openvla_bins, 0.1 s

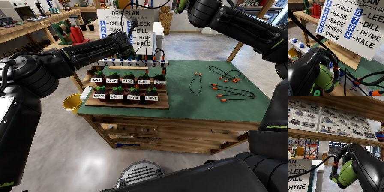R 151 -402 422, -26 -33 91, 42 -88 -20, 2, tips 20 33 107, 20 56 108, 6 45 63, -10 43 56, -22 42 51. L -60 -249 595, 49 12 86, 73 49 -48, 2, tips 18 -34 106, 20 -56 109, 7 -45 62, -10 -43 56, -22 -42 51. Base. Camera 493, 0 -67 -74

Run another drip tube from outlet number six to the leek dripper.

128 128 128 128 128 128 0 128 128 128 128 128 128 128 128 128 128 128 128 128 128 128 128 128 128 128 128 128 0 128 128 128 128 128 128 128 128 128 128 128 128 128 128 128 128 128 128
